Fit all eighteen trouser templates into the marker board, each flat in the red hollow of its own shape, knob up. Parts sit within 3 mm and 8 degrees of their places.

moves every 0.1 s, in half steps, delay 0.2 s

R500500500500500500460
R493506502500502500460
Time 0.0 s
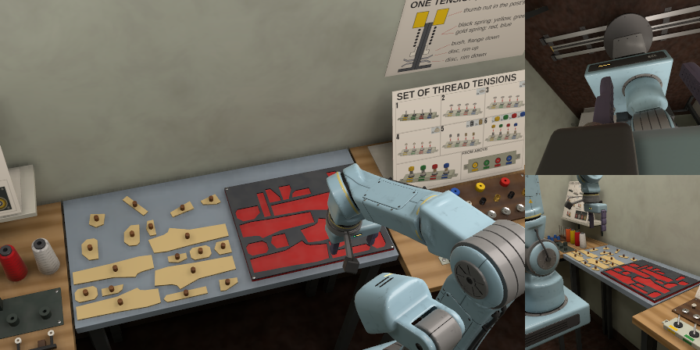C552 R551770413501600499595500530072e588678353

R483516505500506500460
R466532511500514500464
R448552517500520500500
R429570524500526500500
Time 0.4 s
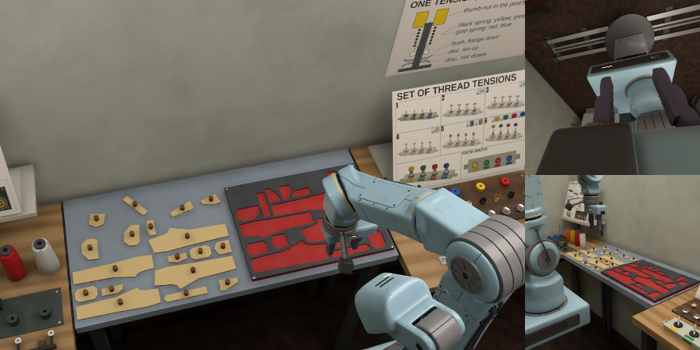C552 R547774414501600499597500525030e585678358

R413584527500532500500
R405590531500536503500
R402592531500538503500
R404592530502538501500
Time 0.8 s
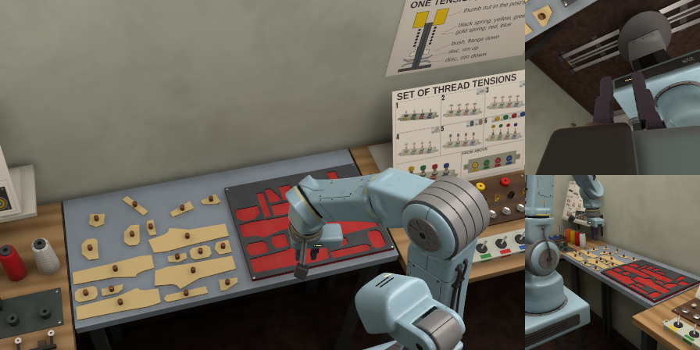C552 R529791420501600499600500502021e570682379

R404592530502536501500
R405594531502536501500
R405596531500536500500
R415590529500532500500
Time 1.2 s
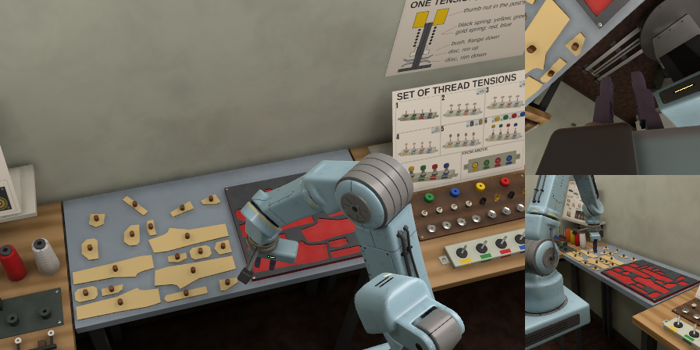C552 R509811426500600500597500475021e547695396

R430578523502526501500
R453558516502520501500
R472536509502512501500
R488516506
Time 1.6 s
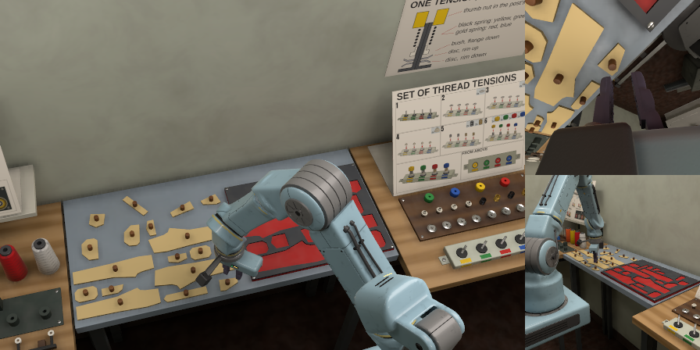C552 R493829431501600500590499456021e530710403

hold
hold
R500500500
hold
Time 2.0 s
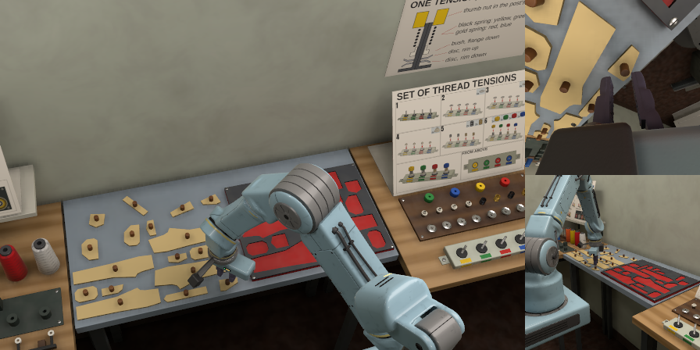C552 R492831431500600500589500454021e528711403

R503508497
R508520493498500499500
R508526493
R505524497500500500494
R504516498
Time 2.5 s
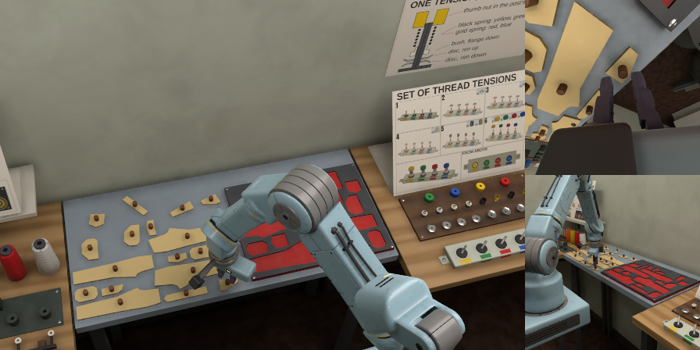C552 R493833431501600499589499454021e527713404

R503510500
hold
R500502500
R500500500500500500485
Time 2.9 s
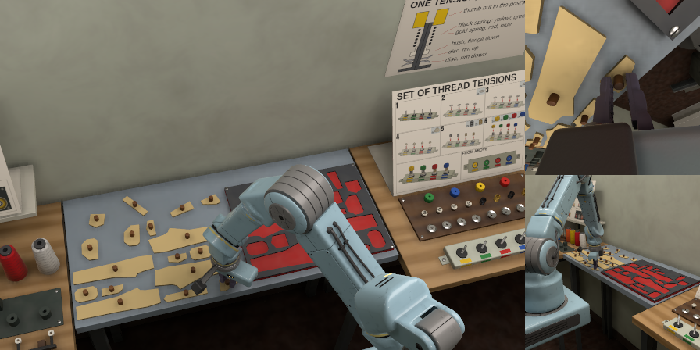C552 R494837430501600500589499454015e526715405

hold
hold
hold
hold
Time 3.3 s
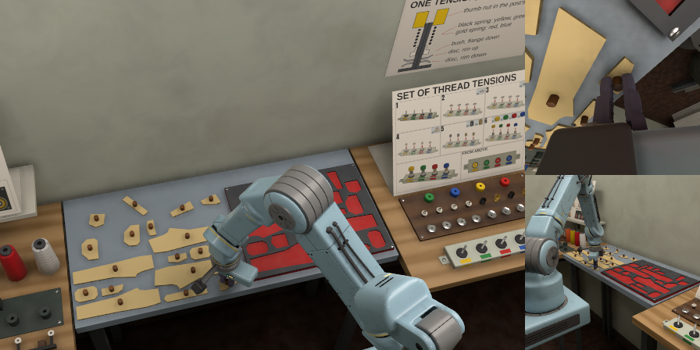C552 R494837430501600500589499454011e526715405

hold
R500480500
R502462501
R505456509500492500500
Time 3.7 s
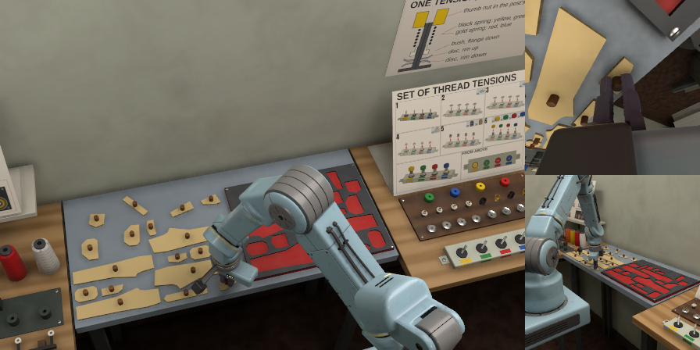C552 R494836430501600500589499454010e526714405

R511462524500482500500
R522474546500466500500
R533484568500452500500
R541494590500438500500
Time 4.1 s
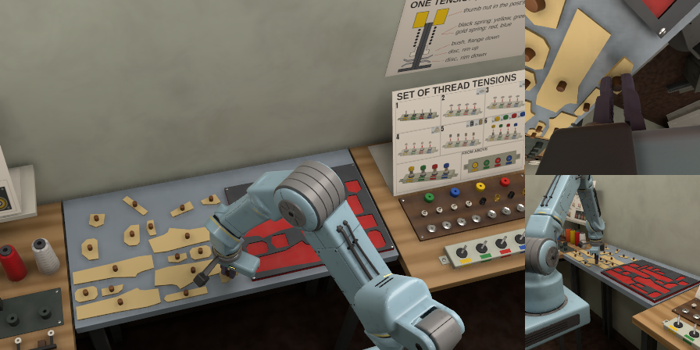C552 R495827434500600500593500463010e533709406

R545500601500428500500
R549500604500424500500
R551500606500422500500
R549500604502424501500
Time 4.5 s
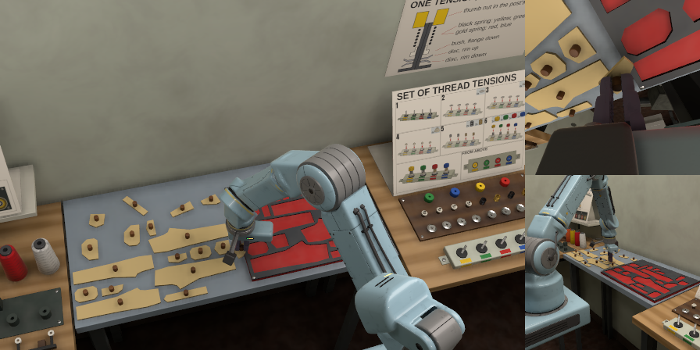C552 R504826454500600499599500512010e545713421

R548502606502424501500
R549504604500424500500
R547508600500426500500
R540512584500436500500
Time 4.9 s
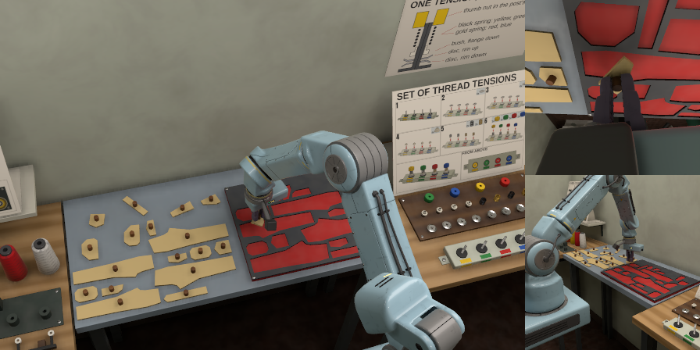C552 R515826477500600499577500564010e558722435

R530514565503450500500
R519512544503468500500
R511508522500484500500
R504504508
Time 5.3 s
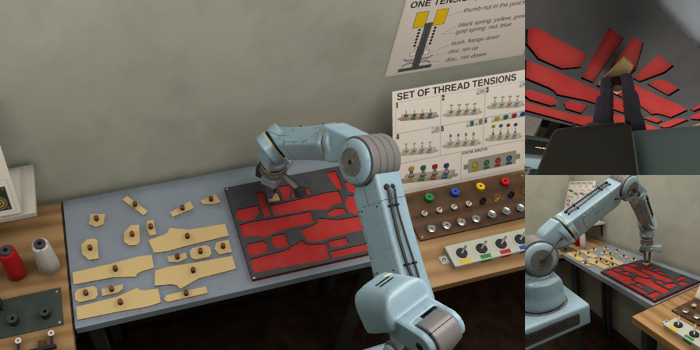C552 R522829494501600499542500591010e565731443

hold
hold
hold
R497510497
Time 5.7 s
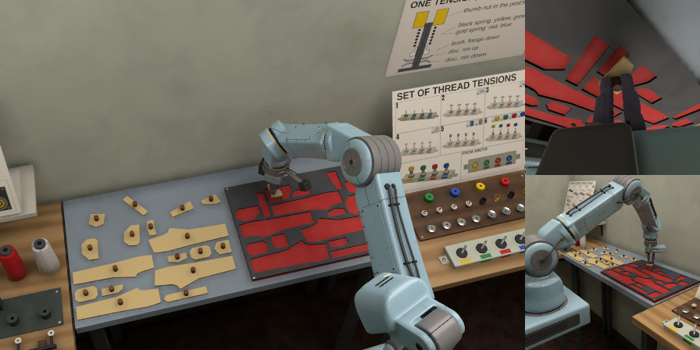C552 R523830496501600499538501592010e565732444

R493518497500498500500
R494520498
R498514499
R500512500
R500512500
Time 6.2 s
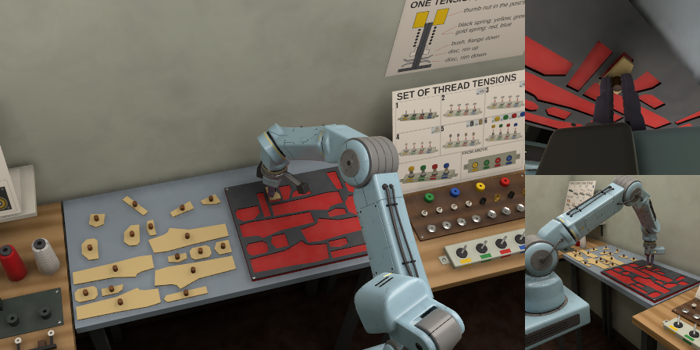C552 R522833495501600499537501593010e564734445

hold
hold
R500500500
hold
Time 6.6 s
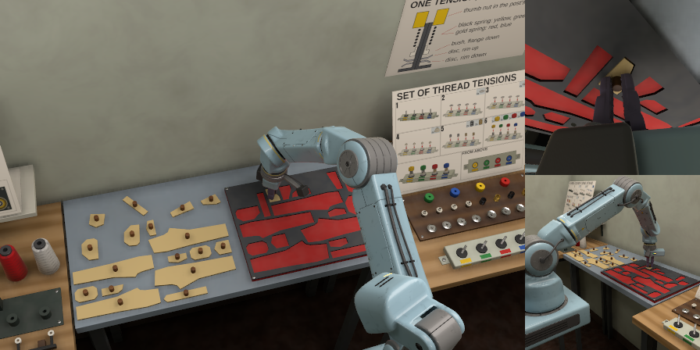C552 R522835495501600499537501593010e564735445

R500500500500500500510
R500500500500500500506
hold
hold
R500498500
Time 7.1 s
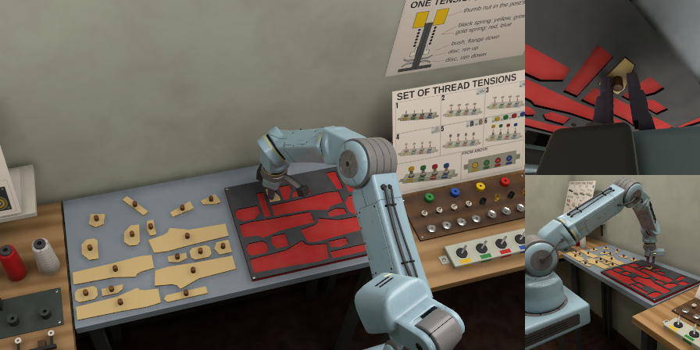C552 R522835495501600499537501593016e564735445

R500484497
R497470495
R487470494500502500500
R471480494500506500505
R446490490500510500500
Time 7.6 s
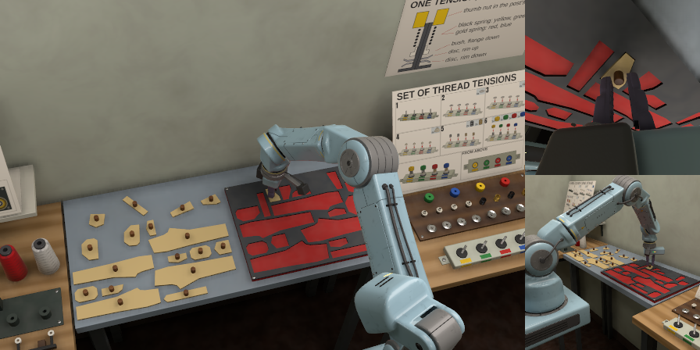C552 R522831495500600499538500593016e564732443

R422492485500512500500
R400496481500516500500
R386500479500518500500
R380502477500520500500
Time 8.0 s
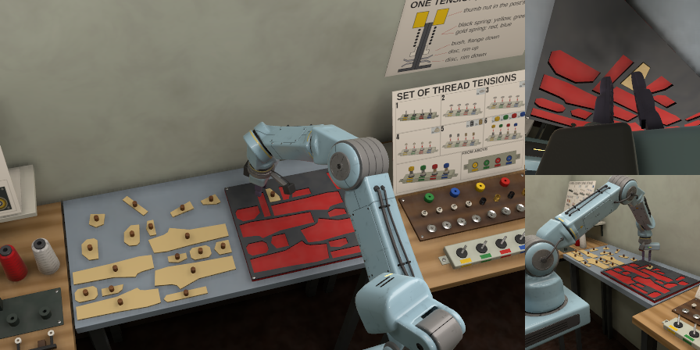C552 R508828492500600499545500589021e553734441

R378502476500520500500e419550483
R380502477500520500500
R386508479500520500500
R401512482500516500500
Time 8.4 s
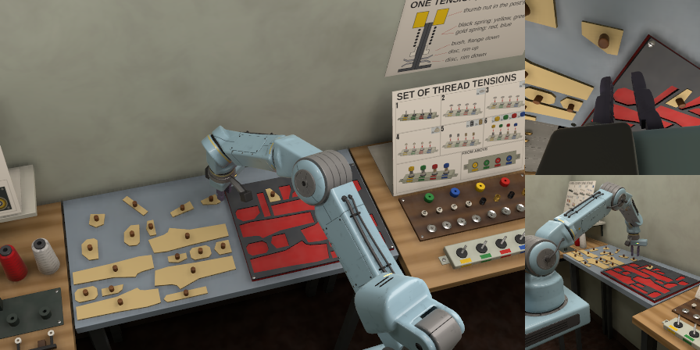C552 R482828487501600499558500582021e535745437

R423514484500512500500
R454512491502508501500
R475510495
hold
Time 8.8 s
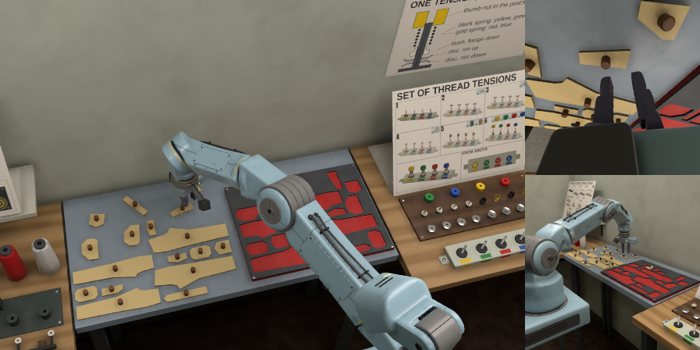C552 R463831483501600499567500575021e521759432

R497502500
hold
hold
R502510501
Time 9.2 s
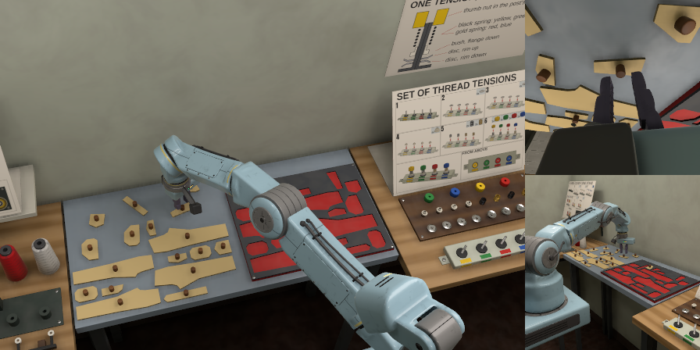C552 R461832483501600500567500574021e520760431

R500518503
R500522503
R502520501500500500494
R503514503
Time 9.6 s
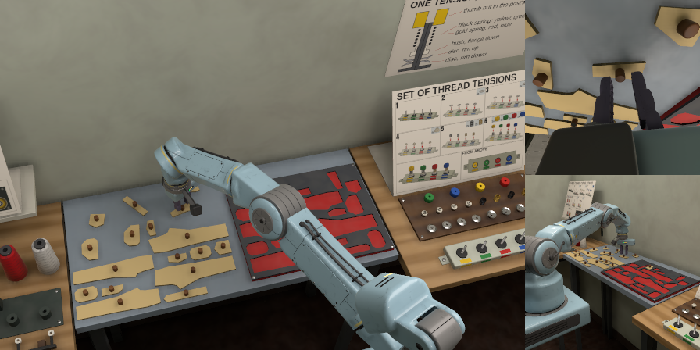C552 R461835483501600500567500574021e520763432

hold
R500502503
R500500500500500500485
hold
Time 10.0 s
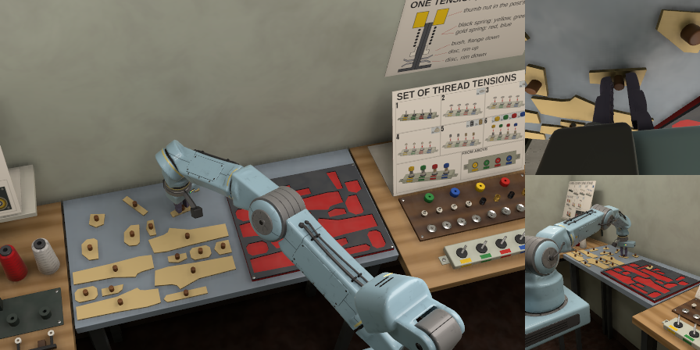C552 R461837483500600500567500574015e520764432

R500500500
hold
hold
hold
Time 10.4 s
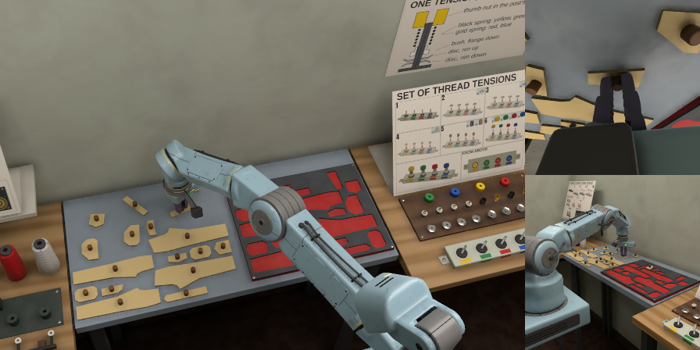C552 R461837483501600500567500574010e520764432

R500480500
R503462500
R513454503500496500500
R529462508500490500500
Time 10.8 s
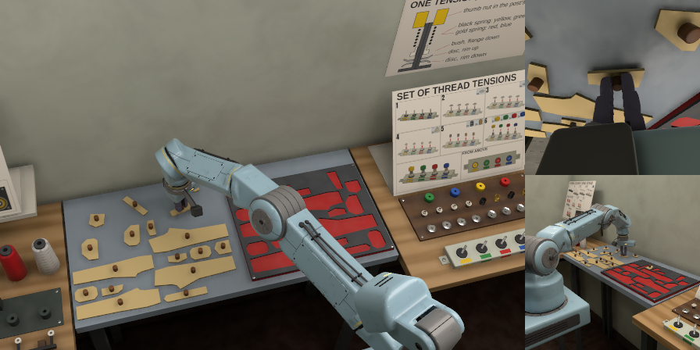C552 R461833483500600500567500574010e521761432

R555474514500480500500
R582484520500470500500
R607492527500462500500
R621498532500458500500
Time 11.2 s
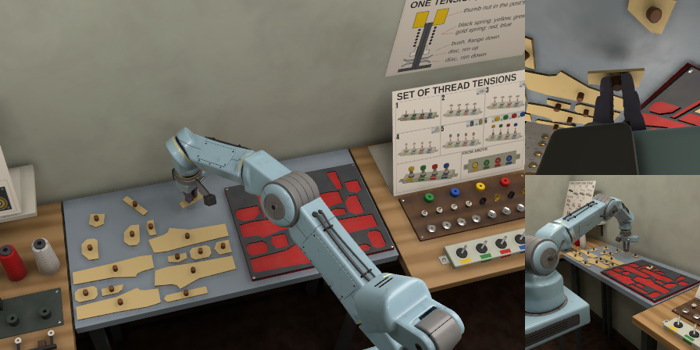C552 R473827486500600500556500583010e530749435

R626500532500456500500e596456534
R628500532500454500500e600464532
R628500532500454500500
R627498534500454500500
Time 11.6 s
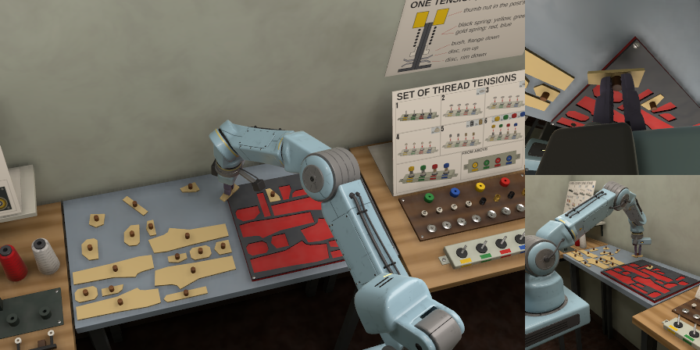C552 R500827494500600500525500597010e551738442

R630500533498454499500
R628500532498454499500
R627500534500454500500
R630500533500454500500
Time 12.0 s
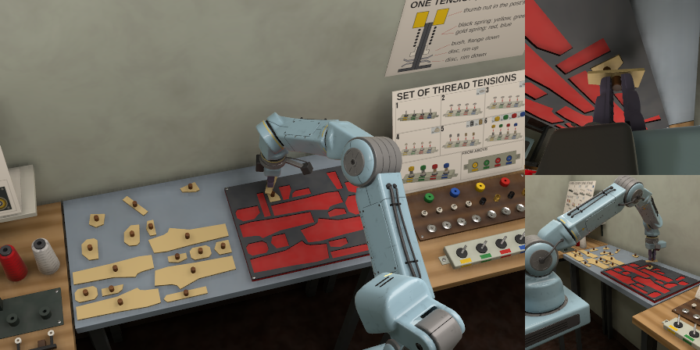C552 R527826501500600499491501600010e571734446

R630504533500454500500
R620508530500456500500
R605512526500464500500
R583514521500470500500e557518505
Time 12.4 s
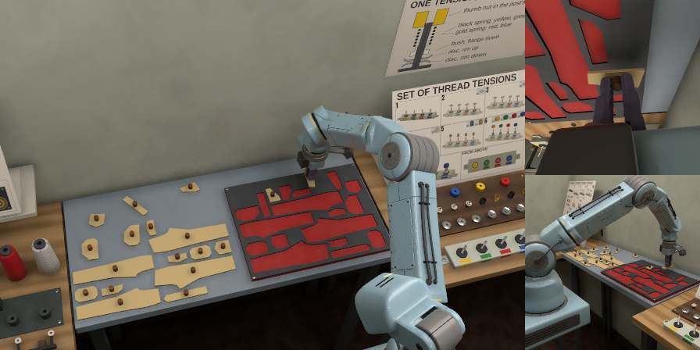C552 R555827508500600499457501590010e589734447

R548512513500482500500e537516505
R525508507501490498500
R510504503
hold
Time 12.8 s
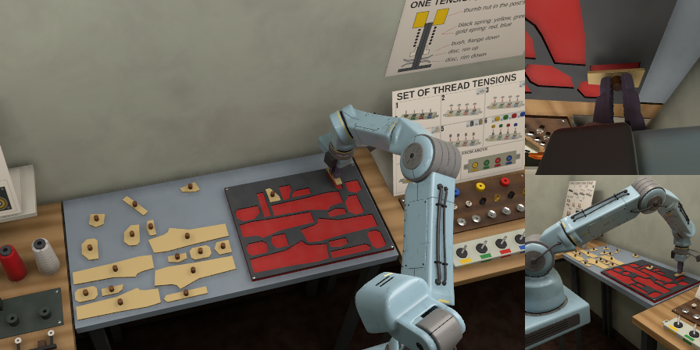C552 R567830511500600499444501583010e598737448

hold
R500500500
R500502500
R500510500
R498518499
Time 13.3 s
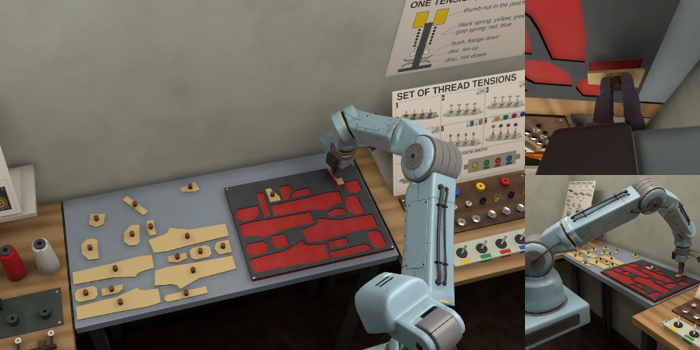C552 R568830512501600500443501582010e598737448

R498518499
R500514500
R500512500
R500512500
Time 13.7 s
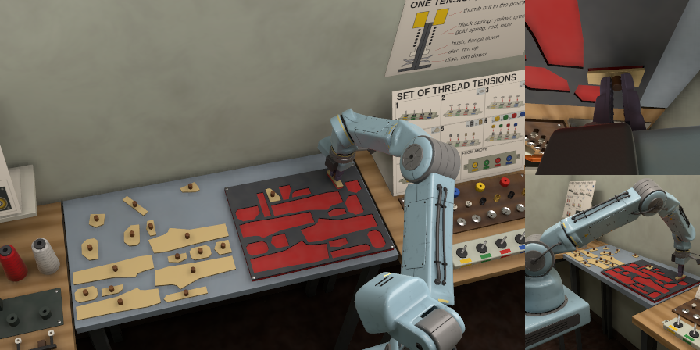C552 R568833511501600500443501582010e598739449

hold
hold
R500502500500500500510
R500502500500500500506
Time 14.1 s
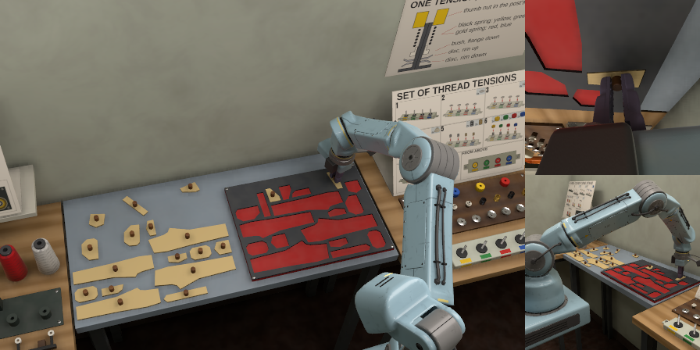C552 R568835511500600500443501582010e598740450

hold
hold
R500496500
R501482498
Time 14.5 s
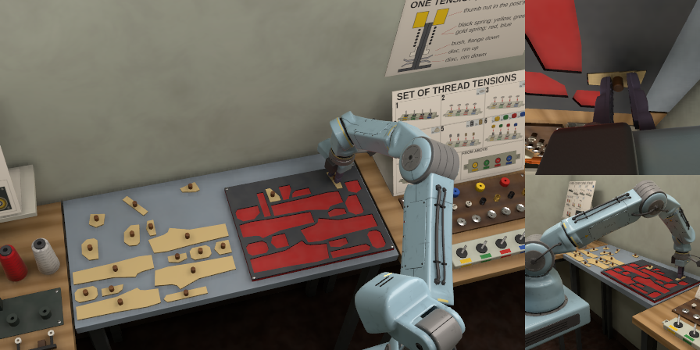C552 R568835511500600500443501582016e598740450

R501470496
R490474490
R474482484499500502505
R450488470
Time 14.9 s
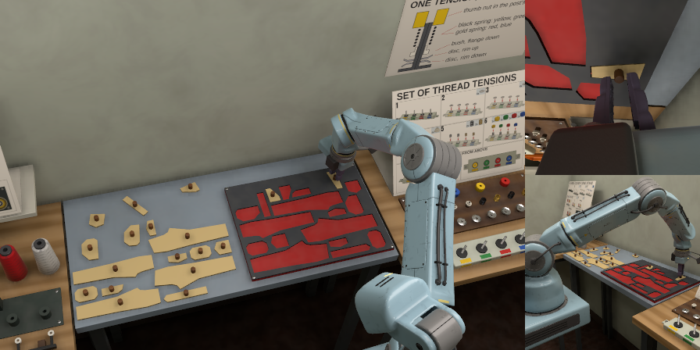C552 R567830510500600500443500583016e598736448

R427492456
R407496443
R395500436500502500500
R391500432
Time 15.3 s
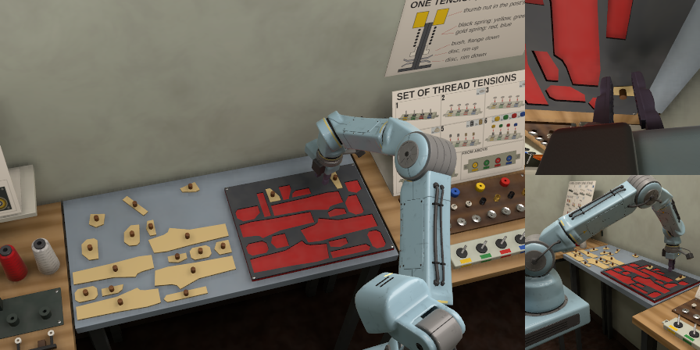C552 R552829501500600499443500582021e591731446

R389500430e435484488
R389500430e433490487
R389500430e427492485
R386500431500502500500e423494484
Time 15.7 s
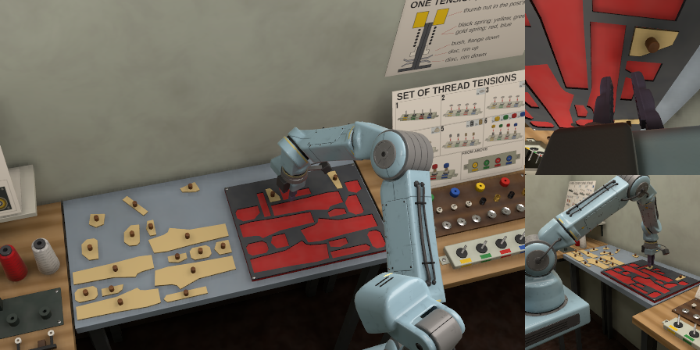C552 R529829486500600500444500583021e576727443

R386498431e421498483
R391500432
R391500432
R387500429
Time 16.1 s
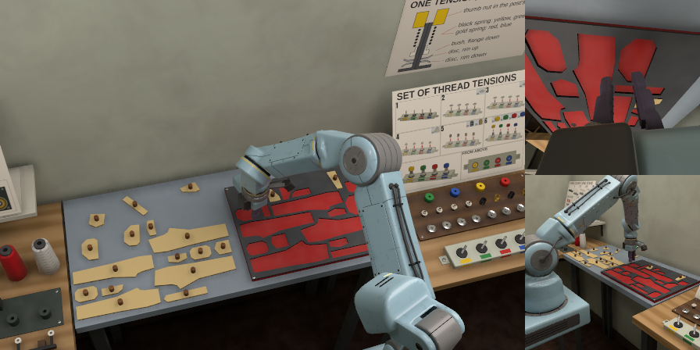C552 R504829471500600500445500584021e559726439

R387500429500502500500
R391504432
R394508434
R409512444
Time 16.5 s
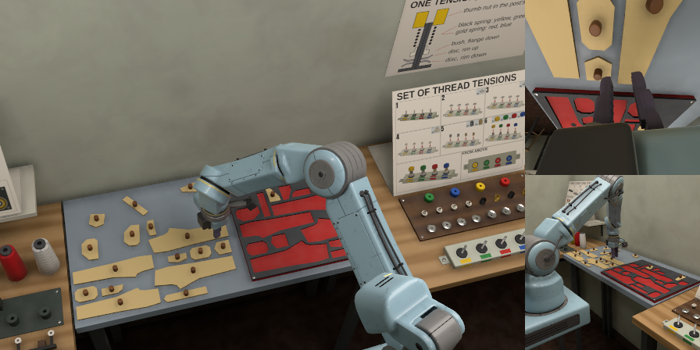C552 R480829455501600500446501584021e541729432

R430512456
R456512472
R477510487
R491506495
